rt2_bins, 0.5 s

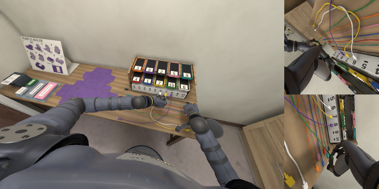R 461 -238 68, 33 -49 -81, 87 48 6, 5, tips 18 33 106, 18 60 108, 6 45 65, -10 43 57, -22 41 52. L 504 -30 134, 94 -27 -20, 34 78 53, 0, tips 21 -44 80, 18 -48 125, 6 -44 75, -10 -40 66, -22 -39 60. Base. Head 14 55. Camera 120 17 667, 56 14 -82, 24 -97 0

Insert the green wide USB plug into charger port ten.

0 143 135 134 130 130 197 254 128 128 128 128 128 128 128 128 128 128 128 128 128 128 128 128 128 128 128 128 128 255 128 128 128 128 128 128 128 128 128 128 128 128 128 128 128 128 128 128 128 128
